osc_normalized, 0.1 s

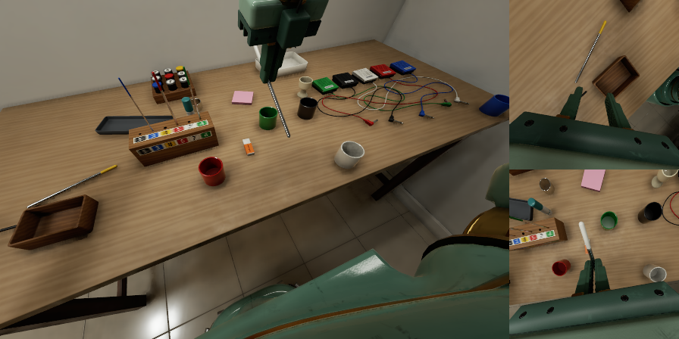R 515 -176 1028, 26 1 -96, 3 -100 -1, 6. L 530 395 934, 5 -25 -97, -85 -52 10, 42. Base. Camera 215 -27 1188, 53 -21 -82, -37 -93 0

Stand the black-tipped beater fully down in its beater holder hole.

[0.000, 0.000, 0.000, 0.000, 0.000, 0.000, 0.99, -0.010, 0.052, -0.023, 0.079, -0.009, -0.089, 0.23, 0.000, 0.000, 0.000]
